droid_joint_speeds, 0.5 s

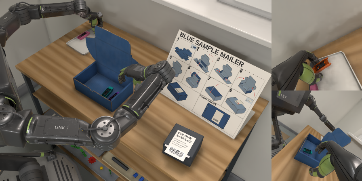R joints 85 32 -71 62 129 -93 -77, 541 -122 155, -11 23 -97, -36 90 26, 60, tips 15 9 124, 24 84 125, 6 84 125, -10 40 66, -22 39 60. L joints 69 60 -69 74 47 -67 60, 617 492 19, 0 0 -100, -77 -64 0, 34, tips 15 -22 124, 24 -71 126, 6 -71 125, -10 -41 66, -21 -39 60. Torso joints 331. Base. Camera 216 -864 999, 29 61 -73, 90 -43 0

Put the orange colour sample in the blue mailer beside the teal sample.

[0.00, 0.00, 0.00, 0.00, 0.00, 0.00, 0.00, 0.38, 0.000, 0.000, 0.000, 0.000, 0.000, 0.000, 0.000, 0.000, 0.000, 0.000, 0.000, 0.000, 0.000, 0.000, 0.000, 0.00, 0.00, 0.00, 0.00, 0.00, 0.00, 0.00, 0.91, 0.000, -0.008, 0.000, 0.000, 0.015, 0.000, 0.000, 0.011, 0.000, 0.000, 0.000, 0.000, 0.000, 0.000, 0.000, 0.000, 0.000, 0.000, 0.000]
